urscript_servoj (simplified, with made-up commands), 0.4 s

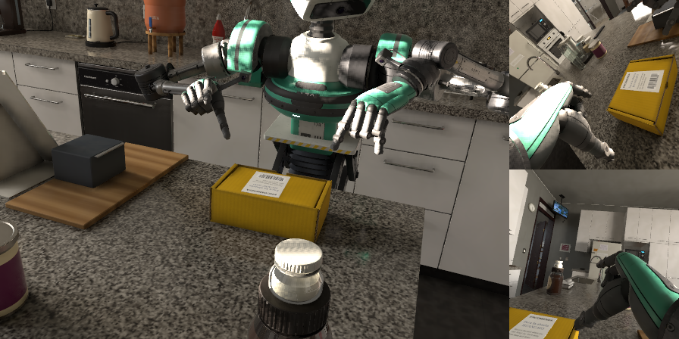R joints 41 66 -43 138 164 37 -71, 514 -94 191, 67 59 -45, 62 -12 78, 71, tips 15 -12 123, 15 105 124, 7 44 74, -10 40 66, -22 39 60. L joints 92 72 -65 115 92 -59 6, 517 198 182, 17 -13 -98, -77 60 -22, 72, tips 15 12 123, 15 -106 123, 7 -44 75, -10 -40 66, -21 -39 59. Torso joints 229. Base. Camera 1341 289 474, -86 -31 -40, -36 93 5
right: servoj([0.7233, 1.1542, -0.7490, 2.4081, 2.8570, 0.6512, -1.2478])
right: rq_move(66)
right: set_thumb([0.015, -0.012, 0.123])
right: set_index([0.015, 0.105, 0.124])
right: set_middle([0.007, 0.044, 0.074])
right: set_ring([-0.010, 0.040, 0.066])
right: set_little([-0.022, 0.039, 0.060])
left: servoj([1.6074, 1.2599, -1.1392, 2.0047, 1.6043, -1.0242, 0.0976])
left: rq_move(63)
left: set_thumb([0.015, 0.012, 0.123])
left: set_index([0.015, -0.106, 0.123])
left: set_middle([0.007, -0.044, 0.075])
left: set_ring([-0.010, -0.040, 0.066])
left: set_little([-0.021, -0.039, 0.059])
set_torso([0.229])
set_base([0.000, 0.000, 0.0000])

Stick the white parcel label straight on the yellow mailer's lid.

right: servoj([0.7227, 1.1540, -0.7493, 2.4078, 2.8564, 0.6520, -1.2479])
right: set_middle([0.007, 0.043, 0.073])
right: set_little([-0.021, 0.039, 0.060])
left: servoj([1.5700, 1.3487, -1.0914, 1.9514, 1.7747, -0.9944, -0.1294])
left: rq_move(64)
left: set_index([0.015, -0.106, 0.124])
left: set_middle([0.006, -0.044, 0.075])
left: set_ring([-0.009, -0.040, 0.066])
set_base([0.000, 0.000, 0.0003])
